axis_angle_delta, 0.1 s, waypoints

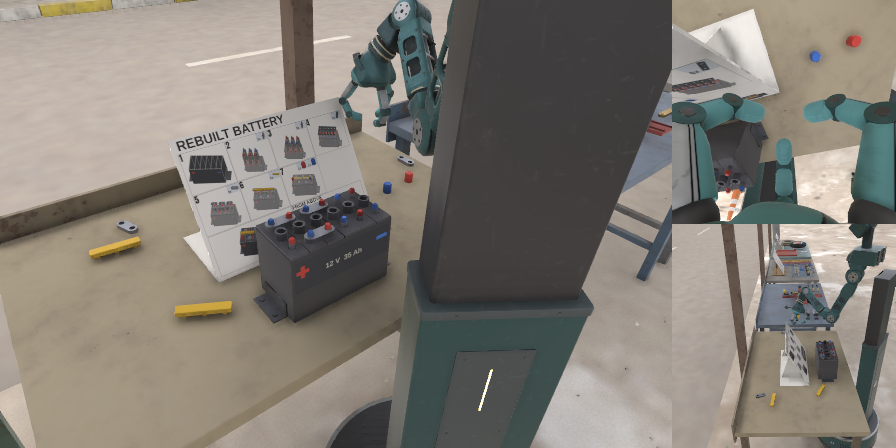R 433 120 227, 1 0 -100, -19 -98 0, 44, tips 0 -30 136, 26 15 136, -26 15 136. Base. Camera -610 252 664, 82 -4 -57, -5 -100 1

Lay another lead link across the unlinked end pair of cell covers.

position: 6.5 -3.8 0.7; rotation: -0.01 -0.09 -1.00 1.8; gripper: 4.4; thumb: 0.0 0.0 0.0; index: -0.1 0.0 0.0; middle: 0.1 0.0 0.0
base: 0.0 0.0 0.0
